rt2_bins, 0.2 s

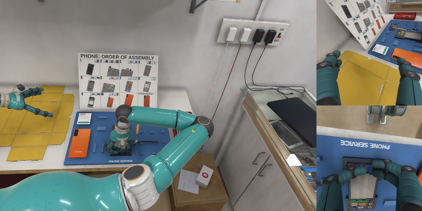R 377 -193 19, -1 10 -99, -7 99 10, 9, tips 0 -13 126, 12 13 131, -12 13 130. L 579 127 155, 43 -75 -50, -90 -40 -19, 126, tips 0 75 145, 12 -74 147, -12 -74 147. Base. Camera -247 -166 849, 73 -21 -65, -19 -98 11

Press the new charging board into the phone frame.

0 128 128 132 128 128 128 227 128 127 129 128 128 128 128 128 128 128 128 128 128 128 128 0 128 128 128 128 128 128 128 128 128 128 128 128
